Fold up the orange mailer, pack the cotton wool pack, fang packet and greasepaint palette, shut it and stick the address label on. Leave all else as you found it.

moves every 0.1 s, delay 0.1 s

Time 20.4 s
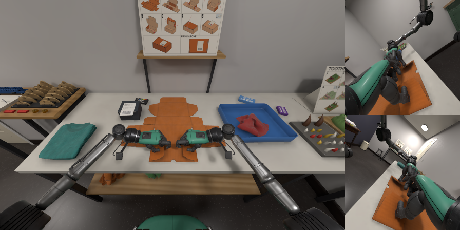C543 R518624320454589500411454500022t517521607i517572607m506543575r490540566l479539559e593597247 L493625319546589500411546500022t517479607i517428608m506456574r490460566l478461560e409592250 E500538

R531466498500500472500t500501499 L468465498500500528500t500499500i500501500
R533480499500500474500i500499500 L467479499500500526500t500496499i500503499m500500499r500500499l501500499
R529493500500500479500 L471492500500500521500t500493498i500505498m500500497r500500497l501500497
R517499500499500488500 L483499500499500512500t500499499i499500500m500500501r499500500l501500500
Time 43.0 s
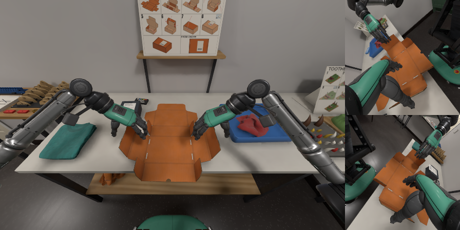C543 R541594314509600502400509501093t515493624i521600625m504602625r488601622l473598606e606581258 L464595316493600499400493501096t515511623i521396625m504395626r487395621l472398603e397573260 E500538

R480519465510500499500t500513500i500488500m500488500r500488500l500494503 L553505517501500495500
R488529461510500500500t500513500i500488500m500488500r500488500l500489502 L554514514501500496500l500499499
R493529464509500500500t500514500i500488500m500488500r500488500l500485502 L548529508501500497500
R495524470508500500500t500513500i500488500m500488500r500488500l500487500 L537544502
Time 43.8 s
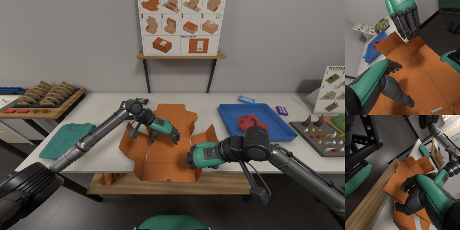C543 R531609292511596524401510504038t515521624i521573625m504574625r488574622l473575609e615583235 L496622322499600500400499501096t515510624i521396625m504396626r487396621l473401605e416587266 E500538

Rt501509498i500494499m500497499 L503531499
Rt500501500i500498500m500499500 L501519499
Ri500501500m500499500 L499511499
hold
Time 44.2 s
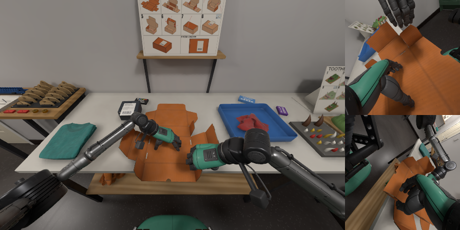C543 R531609292511596524401510504030t515525624i521569625m504572625r488572622l472574609e615583235 L498632322502600501400502501096t515510624i521396625m504397624r487396621l473401605e417589265 E500538

hold
hold
R501500501
R501502501t500502500i500498500m500498500r500497500l500497500
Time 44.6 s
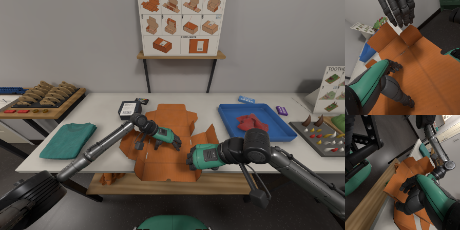C543 R531609292511596524401510504034t515523624i521571625m504572625r488572622l472574609e615583235 L498632322502600501400502501096t515510624i521396625m504397624r487396621l473401605e417589264 E500538

R501514501t500505500i500495500m500495500r500495500l500495500 Lt501499500m499498502
R502525502499499500500r500495500
R502528502t500504500i500495500m500495500r500495500l500495500
R502524502t500501500i500499500m499500500r500496500l500496500
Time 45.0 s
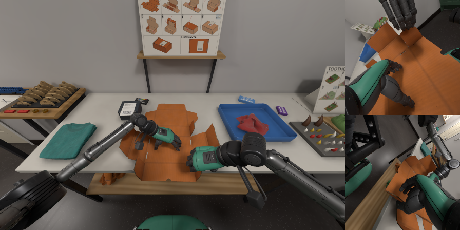C543 R532616293511597524401511503025t515527624i521567625m504567625r488567622l472569609e615584233 L498632322502600502400502501096t515510623i521396625m504397625r487396621l473401605e417589264 E500538

R501514501t500505499i500497500m500499500
Rt500501500m500498500
Rt500502500m500499500 Lm499497501
Rt501506499i500496499m500498500r500496500l500496500
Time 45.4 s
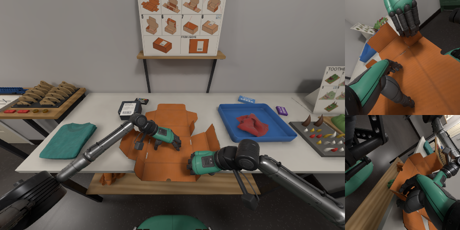C543 R532621293511597524401511503019t515530624i521564625m504565625r488564622l472566609e615584231 L498632322503600502400503501096t515510623i521396625m504397625r487396621l473401605e417589264 E500538

Rt500503500i500495500m500496500r500495500l500495500 Lt501498500
Rt500503500m500495500r500495500l500494500 Lm498497502
Rt499501501i500497501m500495500r500495500l500494500 Lt501497500
Rt500503500i500495500m500495500r500495500l500494500 Lt501496501
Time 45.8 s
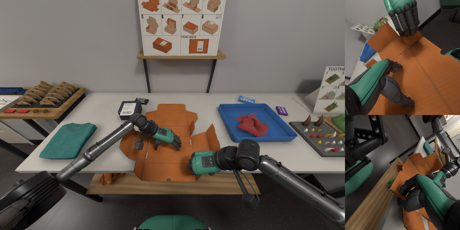C543 R532621293511597524401511503011t515534624i521559625m504561625r488559622l472560609e615584231 L498632322503600502400503501096t515510623i521396625m504397625r487396621l473401605e417589264 E500538

Rt500503500i500494500m500495500r500495500l500494500
Rt500504500i500494500m500495500r500495500 Lt500497501m498496501
Rt500504500i500495500m500495500r500496500 Lm498496500
Rt500499500i500499499m500495500
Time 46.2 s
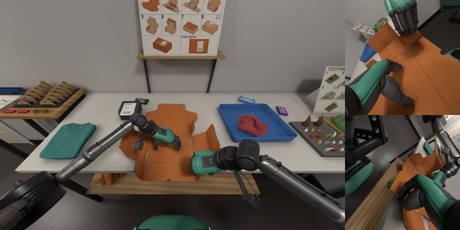C543 R532621293511597524401510503004t515536625i521555626m504555625r488553622l472554609e615584231 L498632322503600501400503501096t516508623i521396625m504397626r487396621l473401605e417589264 E500538

R501501501t500505498i500495498m500500499r500496500l501497500
Rt501511496i499492497m500500498
Rt501516494i499491496m500499498
R501499502t501514495r500497498
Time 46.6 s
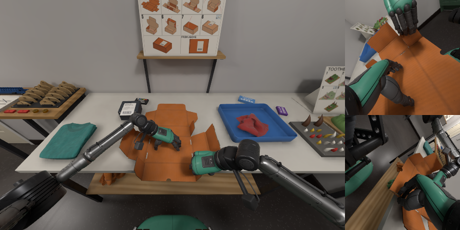C543 R532621293511597524401510503001t515537624i521554626m504553624r487550622l473551610e615584231 L498632322502600501400502501096t515508624i521396625m504396625r487396621l473400605e417589264 E500538

R500495509498500500500i499491497r501496498
R499490516495500500500t502512496m500498499
R499489520494500500500
R499491521494500500500 Lm500498501
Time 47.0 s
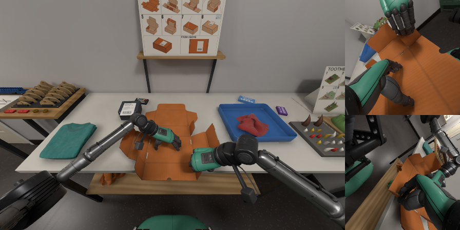C543 R532619296510598519401510502000t516538624i520553626m504553624r487550622l473551609e612586237 L498632323502600502400502501096t515507624i521396625m502395625r487396621l473400605e417589265 E500538

R499492520494500500500 Lm501498501
R498494520495500500500 Lt500499500m502499501
R498497520495501500500t498513496i500493497m500499500
R499499520495501500500 Lt500499500m503500501
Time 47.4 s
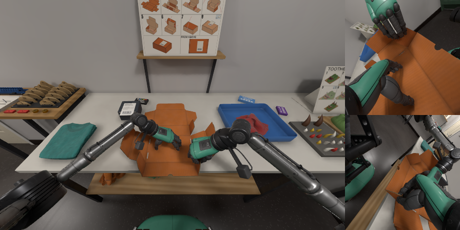C543 R531616303510599511401510501000t518538624i520552626m504552624r487550622l473551609e607588246 L498632323502600502400502501095t515506624i521396625m501394625r487396621l472400605e417589265 E500538

R500503522495500500500 Lt500498501m504501501
R500506524494500500500 Lt500499500
R500510523494501500500t497513495i500495498r501495497 Lm504502501
R501512521494501500500 Lm505502501
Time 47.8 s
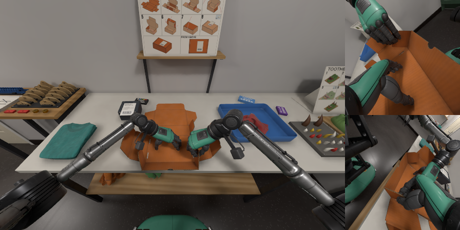C543 R531617311510599502400510500000t517538624i521551625m504552624r488550622l473551609e602589254 L498632323502600502400502500095t516506624i521396625m502394625r487396621l472400605e417589265 E500538

R501513518495500500500 Lm505503501
R501514516495500499500t497513495r500497499
R501515514494500499500 Lm505504501
R501515511494500500500t498509497i499495498r500499499
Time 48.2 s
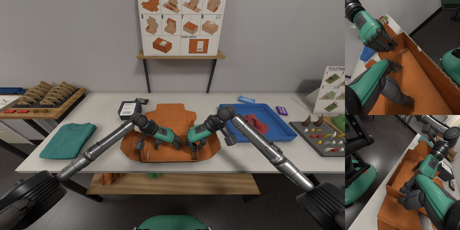C543 R531621318510599494401510500000t516539624i522552625m504552624r488548621l473551609e597589259 L498632323502600502400502500096t516506624i521396625m503394625r487396621l472400604e417589264 E500538

R501511506t500503499i500498499r501500500 Lm504505501
Rt501499500i500500499m500500499r500501500l500501500
Rt501498500i500501500m500501500r500502500l500502500 Lm503506502
Rt501498500i500502500m500503500r500503500l500503500 Lm503506502
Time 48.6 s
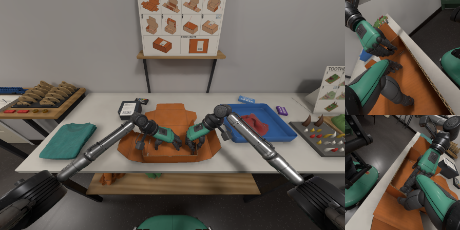C543 R531624319510599489400510499001t516537624i522553625m504552624r488549621l473551609e596589260 L498632323501600502400501500096t516506624i521396625m505394624r487396621l472400604e417589264 E500538

R500501501t500498500i500502500m500503500r500503500l500503500 Lt499499500m503507502
Rt500495500i500507500m500507500r500507500l500506500 Lm503507502
Rt499495500i500509500m500508501r500508499l500509500
Rr500509500 Lt499497501m502508502
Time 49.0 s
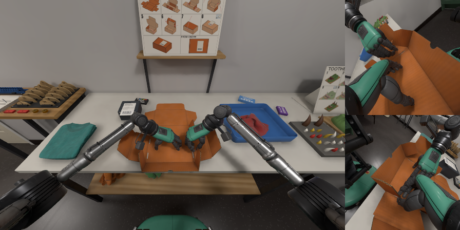C543 R531624319510599490401510499010t516533624i522558625m504558624r488554621l473556609e596589260 L498632323502600502400502500096t516507624i521396625m505394625r487396621l472399604e417589264 E500538

Rr500508501l500507500 Lt498497501
R500498501t500497501i499503501m500503501r500507501l500507500 Lm502508503
R500488504t500492500i499508500m500508500r500510500l500509500 Lt498498500
R500477508t500492500m500508500r500508500l500509500 Lt498499500m502508503
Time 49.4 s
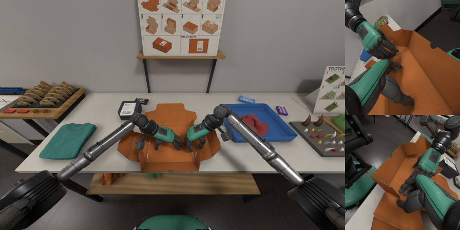C543 R531623320510599490401510499020t515529624i521565626m504564625r488564622l473566609e595589261 L498632323502600502400502500096t516507624i521396625m504395625r487396621l472399604e417589264 E500538

R501471519503500500500r500506500
R502471531507500500500 Lt499498500m502509502
R503477542510500500500
R504484547512500500500
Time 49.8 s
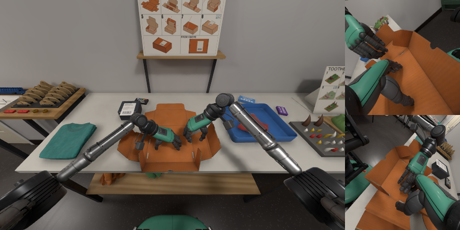C543 R531611330510599496400510500033t515523624i521571625m504571625r488572622l473573609e593584269 L498632323503600502400503500096t515507624i521396625m504395626r487396621l472399604e417589264 E500538

R503493546512501500500 Lt499497501m502509501
R502500542511500499500
R501504534509500500500
R500504525507500500500 Lt499498500
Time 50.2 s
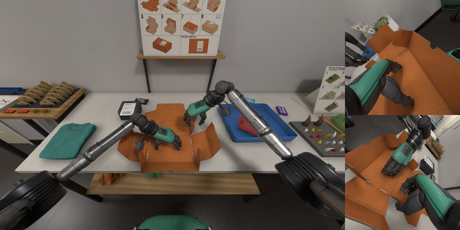C543 R533608349511599512401510502034t515522624i521571625m504571625r488572622l473573609e588580276 L498632323502600502400502500096t515507624i521396625m504396625r487396621l472399604e417589264 E500538

R500503513
R500502504502500500500
R500501501 Lt499497501m502509502
hold
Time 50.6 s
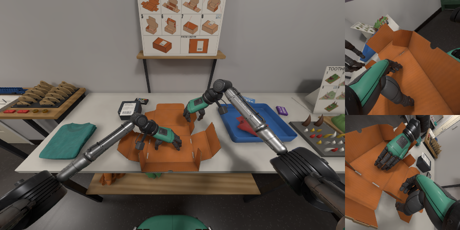C543 R533610353510598517401510502034t515522624i521571625m504571625r488572622l473573609e588580276 L498632323502600502400502500096t515507624i521396625m504395625r487396621l472399604e417589264 E500538

Lt499498500m502510502
hold
R499507501t500505500i500496500m500496500r500495500l500496500
R497519503
R497528504500499500500i500496500m500496500r500495500l500496500
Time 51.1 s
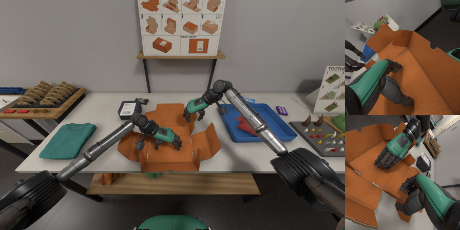C543 R532612354510598517401510502030t515525624i521569625m504569625r488569622l473572609e587581276 L498632323502600502400502500096t515507623i521396625m504395625r487396621l472399604e417589264 E500538

R497528504t500503500i500496500m500496500r500496500l500495500
R497521503t500503500i500496500
R499510502t500501500i500499500m501500500 Lm502511502
R500502501t500507498i500497499m500499499
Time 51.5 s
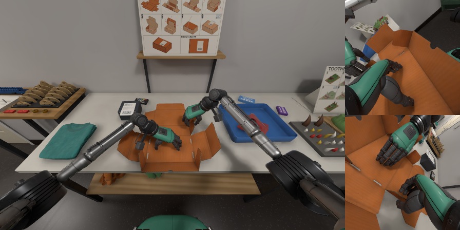C543 R531622355510598517401510501021t515529624i521564625m504564625r488565622l473566609e585583275 L498632323502600502400502500096t515507623i521396625m504395625r487396621l472399604e417589264 E500538

Rt500499500i500501500m500501500
Rt500503499i500498500m500499500r500495500l500496500
Rt500497501i500501501m500500501r500498500l500498500
Rt500502501i500497501m500496501r500495500l500494500
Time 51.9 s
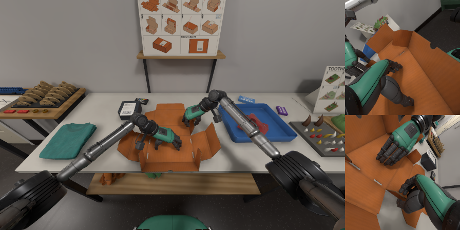C543 R531622355510598517401510501018t515531623i521563625m504565625r488562622l472564609e585583275 L498632323502600502400502500096t515507623i521396625m504395625r487396621l472399604e417589264 E500538

Ri500496500r500495500l500494500 Lm502512502
Rt500504501i500494500m500495500
Rt500505500i500494500m500494500r500495500l500494500
Rt500505500i500494500m500494500r500495500l500495500
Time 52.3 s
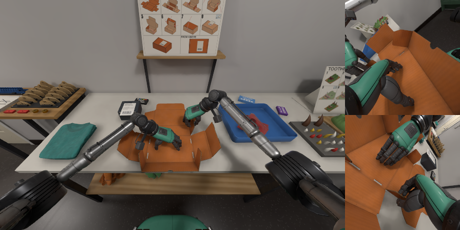C543 R531622355510598517401510501011t515533625i521559626m504560626r488557622l472558609e585583275 L498632323502600502400502500096t515507623i521396625m504395625r487396621l472399604e417589264 E500538

Rt500506500i500494500m500494500r500495500
Rt500505500i500494500m500494500
Rt500502499i500497499m500499499r500497500l500498500
Rt501509496i500495497m500498498r500496500l500497500 Lm503513502
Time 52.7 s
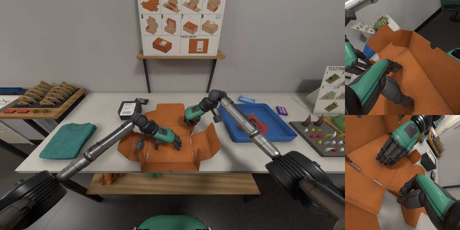C543 R531621355510598517400510501001t515537625i521553626m504553626r488552622l472553610e585583275 L498632323502600502400502500096t515507623i521396625m504395625r487396621l472399604e417589264 E500538

Rt501516493i499492496m500497497
Rt502519493i499490496m500496498r501497498
Rr501495498
R500498498502500499500 Lm502513502
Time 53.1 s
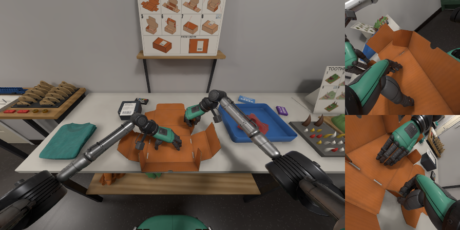C543 R531622355510598517400510501000t515539624i521553625m504553625r487551622l472550610e585583275 L498632323502600502400502500096t515507623i521396625m504396625r487396621l472399604e417589264 E500538

R499495492505500500500r500496498
R499493486508500500500r501495498
R498493484509500500500
R498494484509500500500 Lm500513502
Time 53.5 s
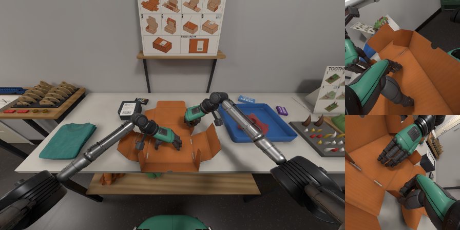C543 R531620351510596526401510502000t515539624i521553625m504553625r487551622l472550610e590586269 L498632322502600501400502501096t515507623i521396625m506396625r487396621l472399604e417589264 E500538

R497495485509500500500
R497497485509500500500 Lm499513502
R497498484508500501500
R497500484508500501500 Lm497513502
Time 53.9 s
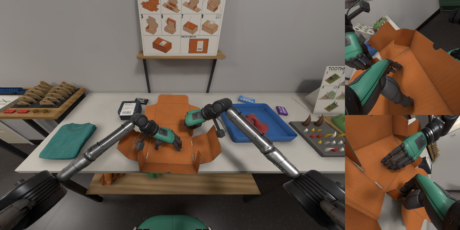C543 R530618346510591540401510503000t515539624i520552625m504552624r488550622l472550610e596588261 L499632322502600501400502502096t515507623i521396625m509396625r487396621l472399604e417589264 E500538

R497502485508500500500 Lt500498500
R497503488507500500500 Lm496513502
R498503493 Lt501498500m495513502
hold
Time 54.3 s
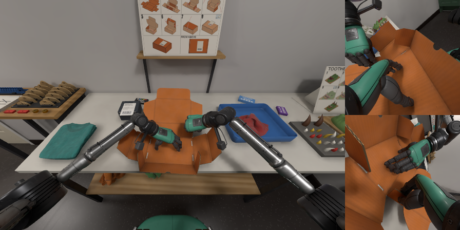C543 R530618342510585551401509504000t514539624i520552625m504552624r488550622l472550610e600590255 L499632322502600501400502502096t514507623i521396625m508396625r487396621l472399604e417589264 E500538

Lm495513502
Lm495513502
Rt504518493m501499500r501495498 Lt502498501m494512502
hold
Lt502498501m495511502
Lm495510502
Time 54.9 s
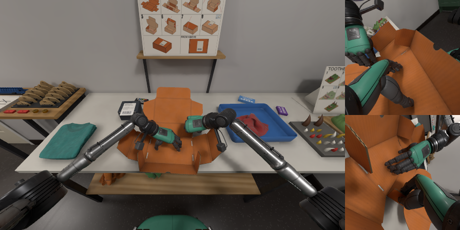C543 R530618342510585551401509504000t514539624i520552625m505552625r488550622l472550610e600590255 L499632322503600501400503503095t515508623i521396625m504399625r487396621l472399604e417589264 E500538

Lm496509502
Lt502498500m496508502
Lm497507502
Rt505518493r501495497 Lt502499500m498506502
hold
Lm498505502
hold
Rt506518493r500496498 Lt502499501m499504502
Lm499503502
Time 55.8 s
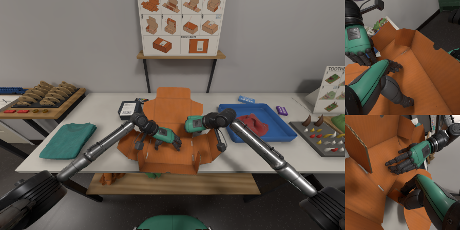C543 R530618342510585551401509504000t514539624i520552625m505552625r488550622l472550610e600590255 L499632322503600501400503502094t515507623i521396625m503399626r487396621l472399604e417589264 E500538

hold
Lm499502501
hold
Lm499501501
hold
Lm499501501
Lm499500501
Lt501500500
Rt506519492r501495498 Lm499500501
Rt506520492 L497512499t501500500m499499501
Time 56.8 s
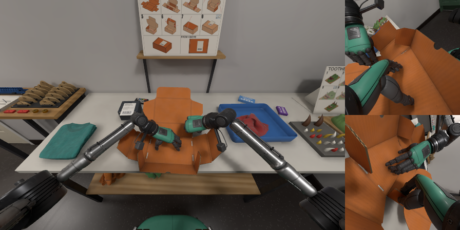C543 R530618342510585551401509504000t515539624i520552625m505552625r487550622l472550610e600590255 L498632322502600501400502502093t516506624i521396625m504398625r487396621l472399604e417589264 E500538

R499502498i500490496m500498499 L497514499
R500503493499501500500
R500504488500502500500 L496514499m498498501
R500506486501502500500 Lt500499500
R500507486500502500500 Lm498497501
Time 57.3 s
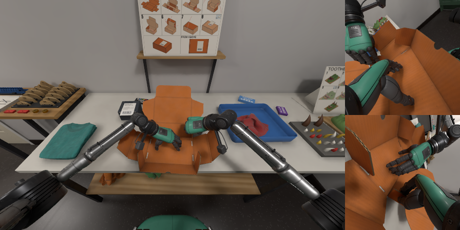C543 R530618339511585552401509506000t515539624i522552625m505552624r487550622l472550610e601590252 L498632322502600502400502502093t516506624i521396625m504398625r487396621l472399604e417589265 E500538

R501508487500503500500
R501509488500503500500t507521491r502494497
R501509489500503500500 Lt500499500m498497501
R502509490
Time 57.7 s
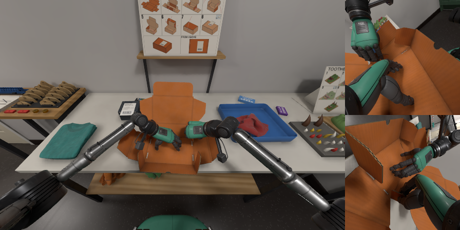C543 R530620335513583554401509510000t515539624i522552625m505552624r487550622l472550610e603591247 L498632323502600502400502502093t516505624i521396625m504397625r487396621l472399604e417589265 E500538

R502508494499502500500r501495497 Lm499497502
Lt500498501m499496502
hold
Rr501496498
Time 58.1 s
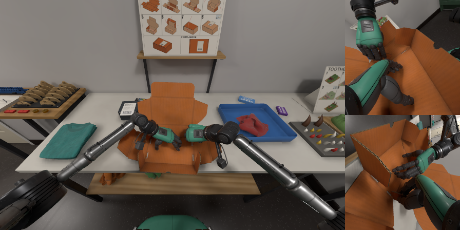C543 R531621333514582555401509511000t515539624i522552625m505552625r487551621l472550610e604591245 L498632323502600502400502501092t516504624i521396625m504397626r487396621l472399604e417589265 E500538

Lt500499500m498496501
R502506498 Lt500501499
R501509495499500500500
R501511493500500500500 Lt500499500
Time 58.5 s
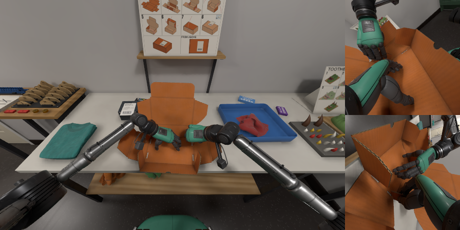C543 R531622332513582556401509511000t515539624i522552625m505552625r488551621l472550610e605591245 L498632323502600502400502501093t516505624i521396625m504397626r487396621l472399604e417589265 E500538

R502511493501501500500 Lm498496500
R502512494 Lt500499500
R501511495500500500500e499504490 Lt499500500
R502511496500500500500e499503491 L498508499t500500501m498496500
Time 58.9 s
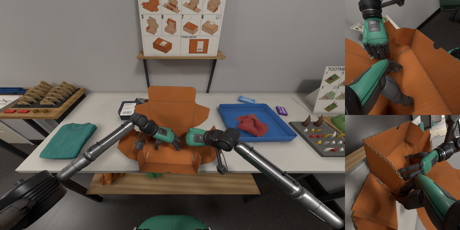C543 R531624330513580559401508511000t516539624i522552625m505553625r488551621l472550610e605592241 L498632323502600502400502501093t516505624i521396625m504397625r487396621l472399604e417589265 E500538

L496494499499500503500t500499501
Rt506520492r500497498l501499499 L494475497500500504500t500491502i500505501m500504501r500505500l500504502
L490453495502501504500t500487500i500511500m502512500r500511500l500509504
L481447489503501504500t500490500i500512500r500513500l500510504
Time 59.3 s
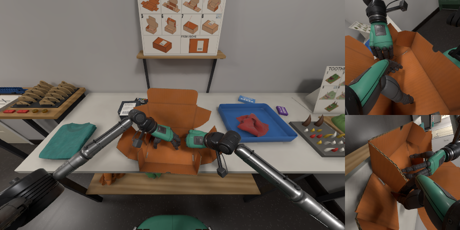C543 R531625329513580559401508511000t516539624i522552625m505553625r487551620l473550609e605592239 L495621321498600503400498502081t515497625i521403626m503400626r487401621l472404607e414586265 E500538

L469454480503501504500t500493499i500510499m501511499r500513500l500511503
L460465471502501504500t500492500i500511500m500512500r500513500l500512501
L457477467502501504500t500487500i500512500m500512500r500512500
L461489468502501504500t500489500i500513500m500512500r500512500
